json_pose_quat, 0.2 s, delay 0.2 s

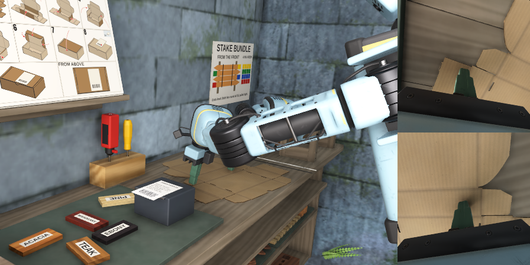R 620 -149 16, 18 3 -98, 7 -100 -2, 0. L 605 110 35, 20 1 -98, 7 -100 1, 0. Base. Camera -93 1075 466, 56 -79 -23, -81 -59 6
{"right": {"position": [0.620, -0.149, 0.016], "rotation": [0.013, -0.995, -0.033, -0.089], "gripper": 0.000}, "left": {"position": [0.605, 0.110, 0.035], "rotation": [0.001, 0.994, 0.036, 0.099], "gripper": 0.000}, "base": [0.000, 0.000, 0.000]}

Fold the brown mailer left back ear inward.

{"right": {"position": [0.620, -0.149, 0.011], "rotation": [0.013, -0.995, -0.032, -0.089]}, "left": {"position": [0.637, 0.106, 0.022], "rotation": [0.008, 0.995, -0.033, 0.099]}}
